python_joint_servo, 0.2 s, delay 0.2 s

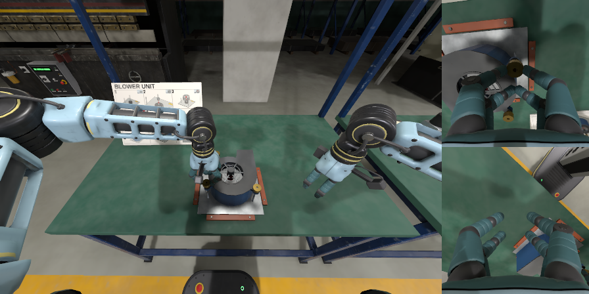R joints 85 80 -77 131 -85 97 104, 360 -290 154, -1 0 -100, -60 80 0, 35, tips 18 -26 131, 19 26 131, -19 25 131, -19 -25 131. L joints 107 26 -107 108 -78 76 162, 409 46 117, 0 0 -100, 11 99 0, 19, tips 19 17 130, 19 -18 130, -19 -6 127, -19 6 127. Torso joints 699. Base. Head 0 46. Camera 134 -1 550, 70 0 -72, 0 -100 0
right.servo_j([1.478, 1.403, -1.336, 2.278, -1.490, 1.695, 1.807])
right.gripper.move(0.035)
right.move_thumb(0.018, -0.026, 0.131)
right.move_index(0.019, 0.026, 0.131)
right.move_middle(-0.019, 0.025, 0.131)
right.move_ring(-0.019, -0.025, 0.131)
left.servo_j([1.866, 0.457, -1.871, 1.890, -1.369, 1.333, 2.833])
left.gripper.move(0.019)
left.move_thumb(0.019, 0.017, 0.130)
left.move_index(0.019, -0.018, 0.130)
left.move_middle(-0.019, -0.006, 0.127)
left.move_ring(-0.019, 0.006, 0.127)
torso.move(0.699)
base.move(0.000, 0.000, 0.000)
head.move(0.000, 0.800)

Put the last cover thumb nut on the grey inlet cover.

right.servo_j([1.478, 1.401, -1.336, 2.276, -1.490, 1.695, 1.806])
left.servo_j([1.859, 0.456, -1.876, 1.889, -1.376, 1.327, 2.834])
left.gripper.move(0.018)
left.move_thumb(0.019, 0.018, 0.130)
left.move_index(0.019, -0.020, 0.131)
left.move_middle(-0.019, -0.007, 0.127)
